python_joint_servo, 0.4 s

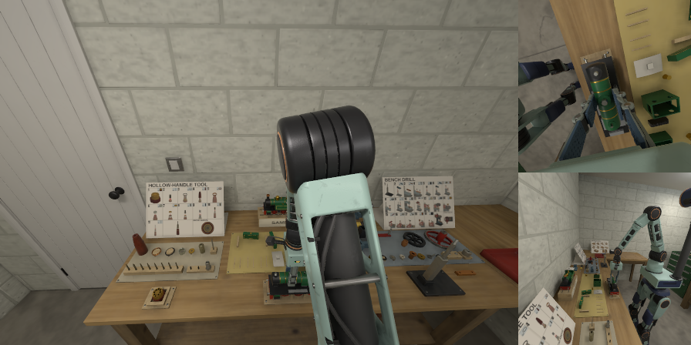R joints -22 25 -24 130 22 28 71, 393 3 110, 1 0 -100, 100 0 1, 36. Torso joints 452. Base. Camera 11 132 759, 88 -3 -48, -3 -100 0
arm.servo_j([-0.391, 0.440, -0.426, 2.272, 0.380, 0.485, 1.234])
arm.gripper.move(0.036)
torso.move(0.452)
base.move(0.000, 0.000, 0.000)

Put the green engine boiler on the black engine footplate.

arm.servo_j([-0.387, 0.443, -0.422, 2.273, 0.384, 0.480, 1.231])
arm.gripper.move(0.025)
